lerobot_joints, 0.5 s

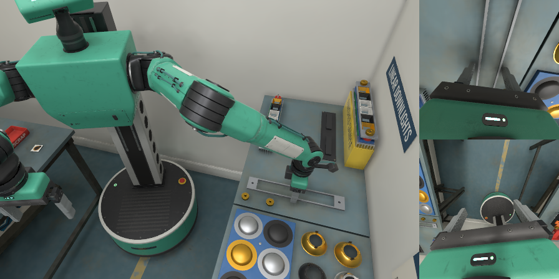R joints 110 11 -90 82 -72 96 -107, 577 39 1114, 0 0 -100, 0 -100 0, 110. L joints 111 22 123 96 -110 -49 -34, 371 696 816, 1 0 -100, 94 -33 1, 65. Torso joints 585. Base. Camera 880 430 1633, -69 -2 -72, 3 100 -6
{"right_j1.pos": 109.5, "right_j2.pos": 11.0, "right_j3.pos": -89.7, "right_j4.pos": 82.5, "right_j5.pos": -71.6, "right_j6.pos": 96.4, "right_j7.pos": -107.4, "right_grip.pos": 100, "left_j1.pos": 110.8, "left_j2.pos": 21.9, "left_j3.pos": 123.4, "left_j4.pos": 95.8, "left_j5.pos": -109.5, "left_j6.pos": -49.4, "left_j7.pos": -33.9, "left_grip.pos": 59, "t1.pos": 585.0, "forward.pos": 0.0, "left.pos": 0.0, "turn_left.pos": 0.0}

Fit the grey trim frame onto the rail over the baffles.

{"right_j1.pos": 109.5, "right_j2.pos": 11.1, "right_j3.pos": -89.7, "right_j4.pos": 82.5, "right_j5.pos": -71.6, "right_j6.pos": 96.4, "right_j7.pos": -107.4, "right_grip.pos": 100, "left_j1.pos": 110.6, "left_j2.pos": 21.9, "left_j3.pos": 123.7, "left_j4.pos": 95.8, "left_j5.pos": -109.4, "left_j6.pos": -49.2, "left_j7.pos": -34.4, "left_grip.pos": 43, "t1.pos": 585.0, "forward.pos": 0.0, "left.pos": 0.0, "turn_left.pos": 0.0}
